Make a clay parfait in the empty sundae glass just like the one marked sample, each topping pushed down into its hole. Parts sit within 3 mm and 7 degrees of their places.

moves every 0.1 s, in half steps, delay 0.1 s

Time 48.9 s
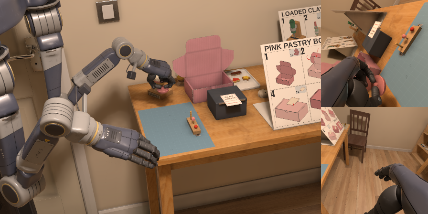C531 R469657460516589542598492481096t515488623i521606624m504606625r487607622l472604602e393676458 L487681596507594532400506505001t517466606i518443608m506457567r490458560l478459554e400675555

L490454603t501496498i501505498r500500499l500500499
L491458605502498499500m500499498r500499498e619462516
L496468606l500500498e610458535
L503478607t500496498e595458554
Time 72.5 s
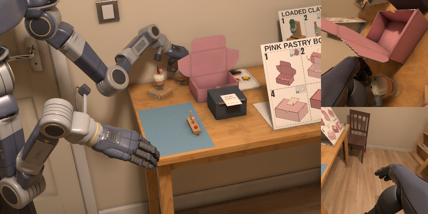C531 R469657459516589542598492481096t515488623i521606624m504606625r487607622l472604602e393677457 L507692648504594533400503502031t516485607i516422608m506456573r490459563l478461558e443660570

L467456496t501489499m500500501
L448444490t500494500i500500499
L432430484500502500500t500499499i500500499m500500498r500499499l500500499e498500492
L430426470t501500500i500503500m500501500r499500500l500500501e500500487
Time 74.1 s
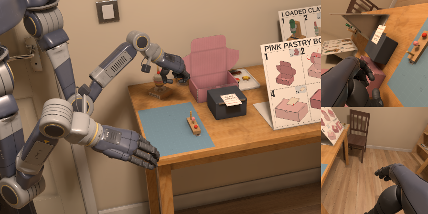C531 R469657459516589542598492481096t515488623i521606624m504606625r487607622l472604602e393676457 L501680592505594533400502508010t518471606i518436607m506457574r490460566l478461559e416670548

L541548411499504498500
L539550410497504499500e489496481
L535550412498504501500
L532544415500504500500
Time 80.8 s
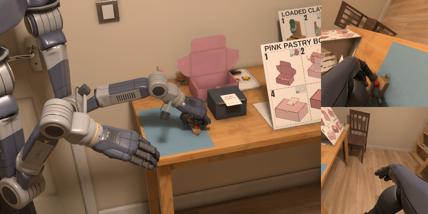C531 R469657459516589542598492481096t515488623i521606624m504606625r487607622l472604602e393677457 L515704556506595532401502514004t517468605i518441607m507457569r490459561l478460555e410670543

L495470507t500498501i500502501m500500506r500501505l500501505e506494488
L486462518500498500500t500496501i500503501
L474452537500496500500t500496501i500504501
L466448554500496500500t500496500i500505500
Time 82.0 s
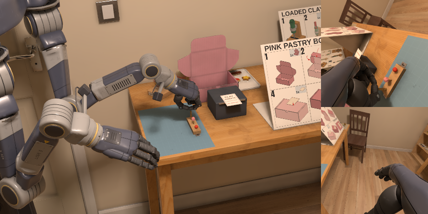C531 R469657459516589542598492481096t515488623i521606624m504606625r487607622l472604602e393677457 L510691565506594532401502512000t517460607i519448608m507457574r490460566l479461559e410670543

L504500494t500500499i500500499
L510502484500502500500t500505501i499493500m499500501r500500501l500500501
L517516472t500510500i498487500m499500502r500500502
L523536465499502498500t500510500i498487500
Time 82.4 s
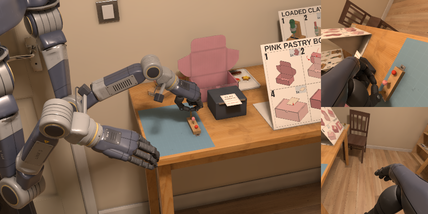C531 R469657459516589542598492481096t515488623i521606624m504606625r487607622l472604602e393677457 L511691562506594532401502513000t517462606i519446608m506457573r490460564l479461558e411669543

L520540468t500507500i499492500l500500501
L512530479500502500500
L505516491500502500500
hold
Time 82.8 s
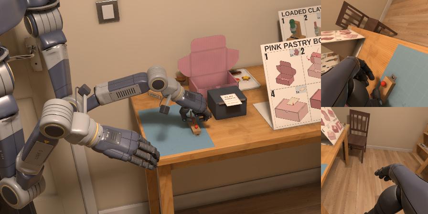C531 R469657459516589542598492481096t515488623i521606624m504606625r487607622l472604602e393677457 L515699556506594532401502514010t517471607i518435608m506457574r490460566l479461560e412669542

hold
hold
L498506501
L498514501
L498520501
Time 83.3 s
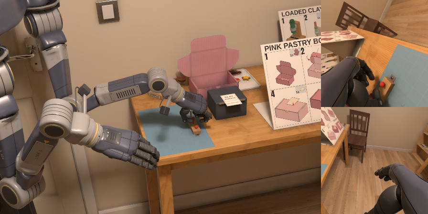C531 R469657459516589542598492481096t515488623i521606624m504606625r487607622l472604602e393677457 L515700556506595532401502514010t517471607i518435608m506457574r490460566l479461560e411669542

L498522501
L498518501
L498512501
L498506501
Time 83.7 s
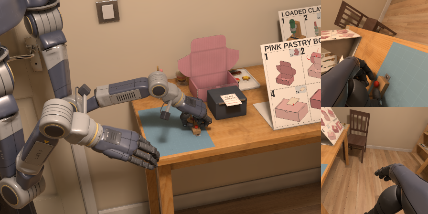C531 R469657459516589542598492481096t515488623i521606624m504606625r487607622l472604602e393677457 L515704556506595532401502514010t517471607i518435608m506457574r490460566l479461560e410670543

L498502501
hold
Lt500495500i500505500
hold
hold
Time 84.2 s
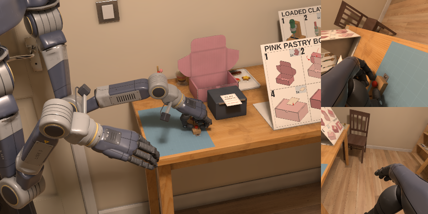C531 R469657459516589542598492481096t515488623i521606624m504606625r487607622l472604602e393677457 L515705556506595532401502514009t517471607i518436608m506457574r490460566l479461560e410670544

Li500500499
Lt500502499i500502498
Lt501501499i501504498m500500498r500500498l500500498
Lm500500497r500500497
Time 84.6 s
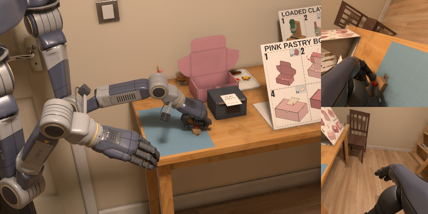C531 R469657459516589542598492481096t515488623i521606624m504606625r487607622l472604602e393677457 L515705556506595532401502514005t517467606i518437608m506457574r490460566l479461560e410670543

Ll501500497
Lm500500497r500500497
Ll500499498
Lm500499498r499499498
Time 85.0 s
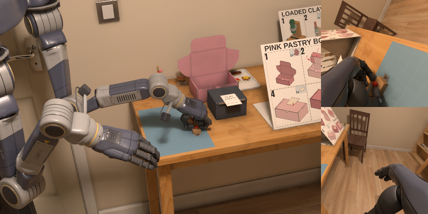C531 R469657459516589542598492481096t515488623i521606624m504606625r487607622l472604602e393677457 L516705556506595532401502514006t518468606i518438608m506457571r491460563l479461557e410670543

Ll500499499
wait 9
Lm500500499
hold
hold
hold
hold
hold
hold
hold
L496500502
L495500503
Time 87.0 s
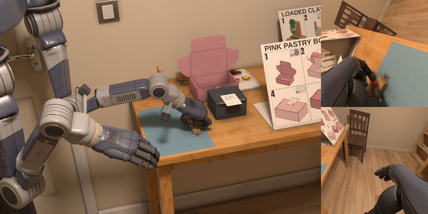C531 R469657459516589542598492481096t515488623i521606624m504606625r487607622l472604602e393677457 L516705556506595532401502514006t518468606i518438608m506456568r490459561l479460555e410670543

hold
hold
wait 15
Lt499501500i500503499m500500501
Lr500500501
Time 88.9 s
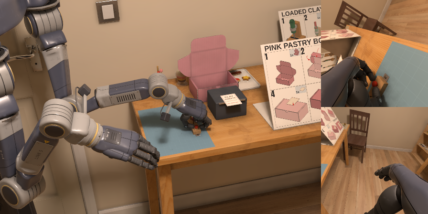C531 R469657459516589542598492481096t515488623i521606624m504606625r487607622l472604602e393677457 L515705556507595532401502514006t518468606i518437608m506456568r490459561l479460555e410670544

Lm500500502l500500501
hold
Li500502499m500500502r500500501l500501501
Lr500500501l501501501
Lm500500502r500500501
Lr500500501
Ll500500501
Lr500500501
hold
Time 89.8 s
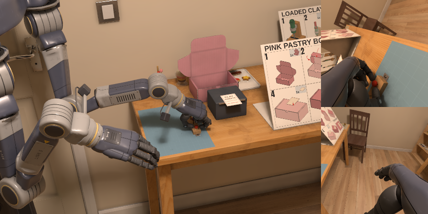C531 R469657459516589542598492481096t515488623i521606624m504606625r487607622l472604602e393677457 L515705556506595532401502514007t517469606i518437609m506456571r490459563l479461558e410670544

hold
hold
Lm500500501
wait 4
Lt500501501
hold
Lt500501500
L496498502
L496496502
hold
L498496501
hold
L498496501
hold
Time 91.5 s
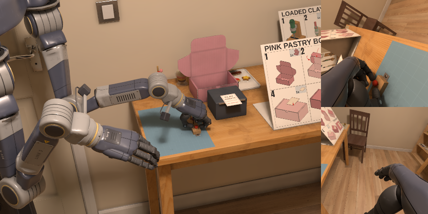C531 R469657459516589542598492481096t515488623i521606624m504606625r487607622l472604602e393677457 L515705556506595532401502514008t517470606i518437609m506457572r490459564l478461558e410670544

hold
hold
Lt500496501i500505500m500500502r500501502l500500502
hold
Lt500496500i500505500r500500502
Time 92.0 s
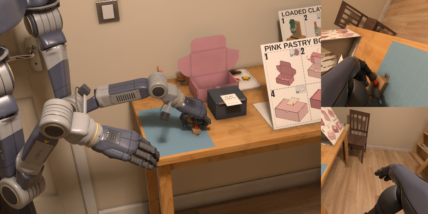C531 R469657459516589542598492481096t515488623i521606624m504606625r487607622l472604602e393677457 L515705556506595532401502514007t517469606i518439608m506457572r490459564l478461558e410670544

Lt500497500i501505500
Lt500505500i499492499
Lt500507501i499490499
Lt501507500i499488498
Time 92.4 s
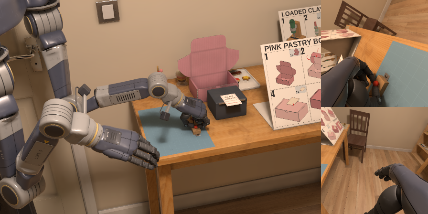C531 R469657459516589542598492481096t515488623i521606624m504606625r487607622l472604602e393677457 L515705557506595532401502514002t517467607i519443609m506457574r490460566l478461560e410670544

Lt500502500i499496500
Lt500499499i500501500
L498500501499500498500
hold
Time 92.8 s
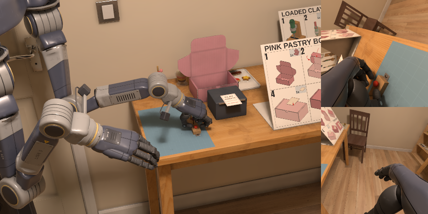C531 R469657459516589542598492481096t515488623i521606624m504606625r487607622l472604602e393677457 L515705556507595532401502514012t517472607i517433608m506457574r490460566l478461560e410670544

L497500499499500498500
L497498499500500496500
L497498499
L497498499498500496500
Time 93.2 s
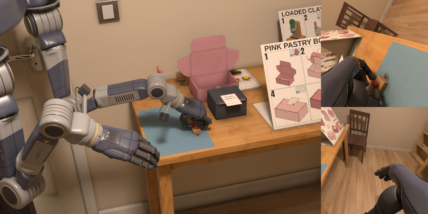C531 R469657459516589542598492481096t515488623i521606624m504606625r487607622l472604602e393677457 L515705556509594532401504514011t517471606i518434607m506457574r490460566l478461560e409671544

L499500498498500496500
hold
L498500501501500497500
Lt500499500i500501500
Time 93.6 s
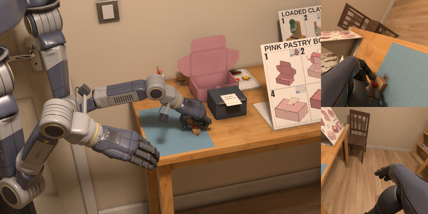C531 R469657459516589542598492481096t515488623i521606624m504606625r487607622l472604602e393677457 L515705556510594531401506514011t517471606i518434607m506457574r490460566l478461560e408671545

Lt500496500i500505500
Lt500496500
Lt500496500i500505500
Li500505500
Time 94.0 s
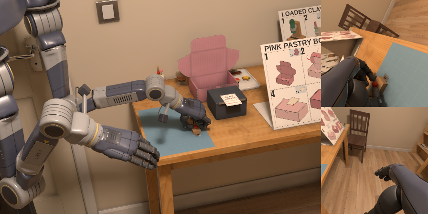C531 R469657459516589542598492481096t515488623i521606624m504606625r487607622l472604602e393677457 L515705556511594532401507514006t517468606i518438608m506457574r490460566l478461560e408671545

Li500505500
Lt500498500i501505500
Lt500501499i500501499
Lt500500498i500501498m500500498r500500498l501500498
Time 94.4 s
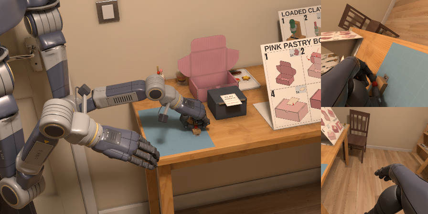C531 R469657459516589542598492481096t515488623i521606624m504606625r487607622l472604602e393677457 L515705556511594532401507514003t517467607i518442609m506457574r490460566l478461560e408671545

Lt500498498i500503498m500500497r500500497
Lm500500497l501500497
Li500502500m500500497r500500497
Lm500500497l500500498
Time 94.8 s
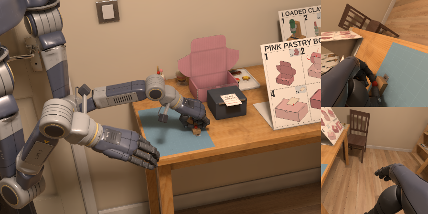C531 R469657459516589542598492481096t515488623i521606624m504606625r487607622l472604602e393677457 L515705556511594532401507514002t517466606i518442607m506456571r490460563l479461557e408671545

Lr500499498l500499498
Lt501499500
hold
hold
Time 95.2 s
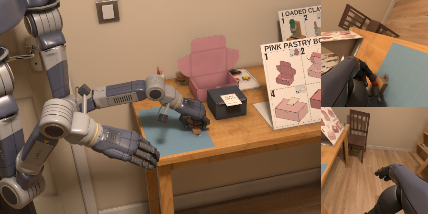C531 R469657459516589542598492481096t515488623i521606624m504606625r487607622l472604602e393677457 L515705556511594532401507514002t517466606i518442608m506456568r490459561l479460555e408671545

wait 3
L499500498
hold
hold
L498498501
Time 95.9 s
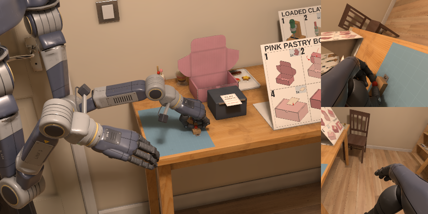C531 R469657459516589542598492481096t515488623i521606624m504606625r487607622l472604602e393677457 L515705556511594531401507514002t518466606i518442608m506456568r490459561l479460555e408671545

L499496503
L499494503
L498492501
L498492501t500498499i501503499r500500499
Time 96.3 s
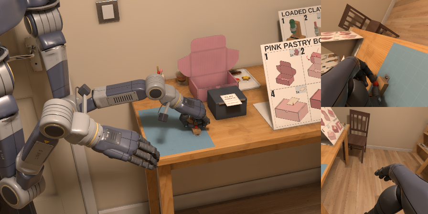C531 R469657459516589542598492481096t515488623i521606624m504606625r487607622l472604602e393677457 L515704556511594531401507514002t518466606i518443608m506457568r490459561l479460555e408671545

L498492501
L499492503
L497492504
hold
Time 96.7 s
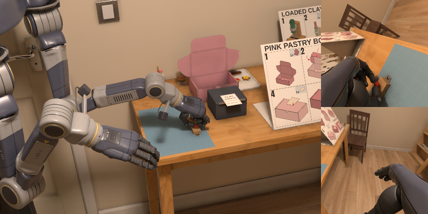C531 R469657459516589542598492481096t515488623i521606624m504606625r487607622l472604602e393677457 L515703556511594532401507514001t518466606i519443608m506457568r490459560l479460555e408671545

L498498501
hold
hold
L498496501
L498494501
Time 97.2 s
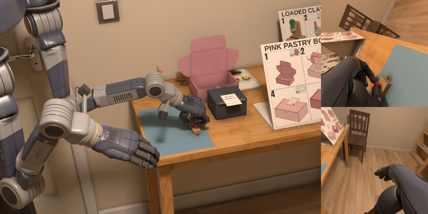C531 R469657459516589542598492481096t515488623i521606624m504606625r487607622l472604602e393677457 L515702556511594532401507514001t518466606i519444608m506457568r490459560l479460555e408671545

L498492501
L498490501
L498490501
L498490501
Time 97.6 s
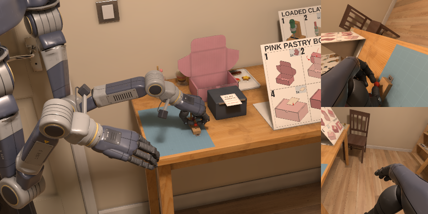C531 R469657459516589542598492481096t515488623i521606624m504606625r487607622l472604602e393677457 L515701556511594532401507514001t518466606i519444608m506457568r490459560l479460555e408671545

L498484501e504494489
L496474506e506494488
L490464520500498500500e505496493
L483456539500494500500
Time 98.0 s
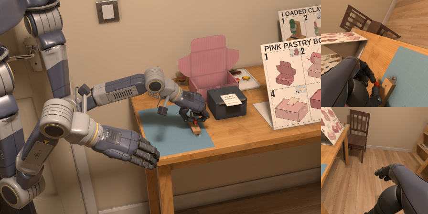C531 R469657459516589542598492481096t515488623i521606624m504606625r487607622l472604602e393676457 L515697556511594531401507514001t518466606i519444608m506457568r490459560l479460555e409670543

L477442558500490500500
L471430568500488500500
L463418560500490500500
L455412549500490500500
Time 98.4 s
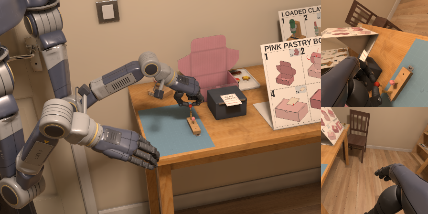C531 R469657459516589542598492481096t515488623i521606624m504606625r487607622l472604602e393677457 L511685567509594532401507508001t518466606i519444608m506457568r490459560l479460555e411670543

L447410537500490500500e523484478
L441410531500492500500
L438412532501492502500
L438416541501492502500
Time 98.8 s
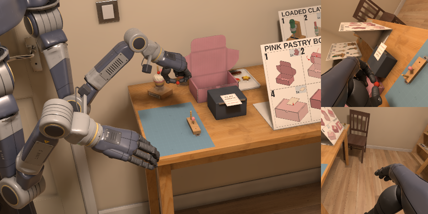C531 R469657459516589542598492481096t515488623i521606624m504606625r487607622l472604602e393677457 L500666576508594532400508501001t518466606i519444608m506457568r490459560l479460555e415667540

L441432557499492503500
L450452575499492503500
L468482591501492502500e553480514
L488510599500492500500e542488526
